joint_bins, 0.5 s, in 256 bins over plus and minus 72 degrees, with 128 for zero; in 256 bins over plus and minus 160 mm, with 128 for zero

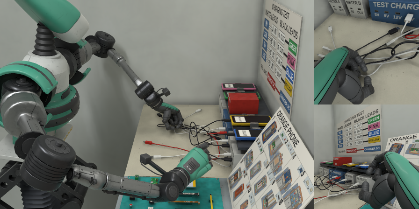R joints 83 62 -108 96 -133 -39 -116, 534 -112 124, 14 90 -41, 70 20 69, 6, tips 17 31 106, 18 62 108, 6 43 74, -10 40 66, -21 39 60. L joints 102 81 -123 128 -151 61 -52, 455 300 15, 23 -30 -93, -65 -75 8, 4, tips 18 -33 107, 18 -61 108, 6 -43 74, -10 -40 66, -21 -39 60. Torso joints 230. Base. Camera 503 -1185 714, -8 93 -36, 100 8 -2

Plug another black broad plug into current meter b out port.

128 128 128 128 128 128 128 17 128 128 128 128 128 128 128 128 128 128 128 128 128 128 128 124 125 127 123 124 124 132 10 128 128 128 128 128 128 128 128 128 128 128 128 128 128 128 128 128 128 128
